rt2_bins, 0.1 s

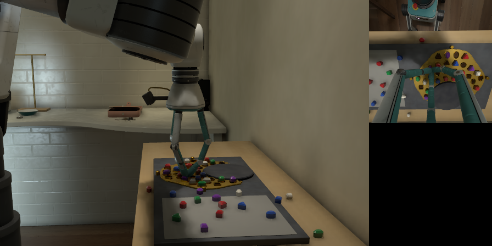R 419 109 36, 1 0 -100, 38 92 0, 0, tips 0 -2 197, 5 5 200, -4 5 200. Base. Camera 469 -741 301, -6 98 -17, 100 6 0

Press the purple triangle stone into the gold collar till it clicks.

0 128 128 138 128 128 128 255 128 128 128 128 128 128 128 128 128 128 128 128
